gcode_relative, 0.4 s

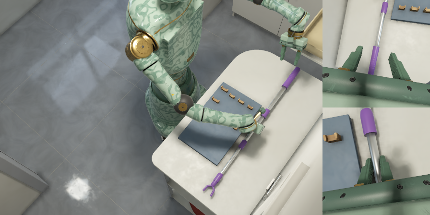R 609 -81 852, 12 47 -88, 99 -1 13, 18. L 575 213 1045, 23 -43 -87, -96 1 -27, 60. Base. Camera 778 -807 2503, -34 29 -90, 78 62 -9

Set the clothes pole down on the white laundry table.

T1 G91 G1 X-1.1 Y-1.1 Z-8.5 A-0.8 B0.0 C0.0 S0.0
